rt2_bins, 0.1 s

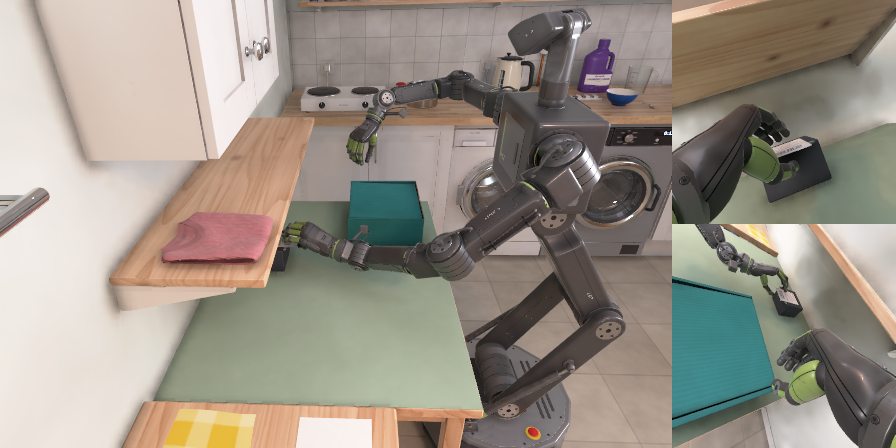R 486 -333 1010, 6 7 -100, 65 76 10, 21, tips 15 29 124, 21 65 125, 4 65 125, -13 66 122, -28 67 109. L 692 14 904, 74 -46 -49, -55 0 -83, 39, tips 15 -20 125, 21 -74 126, 4 -74 125, -13 -75 121, -28 -76 109. Base. Camera 498 1143 1625, 5 -86 -51, -100 -5 -3

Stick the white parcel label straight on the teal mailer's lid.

0 128 128 128 128 128 128 198 128 128 128 128 128 128 128 128 128 128 128 128 128 128 128 131 128 129 128 128 128 151 128 128 128 128 128 128 128 128 128 128 128 128 128 128 128 128 128 128
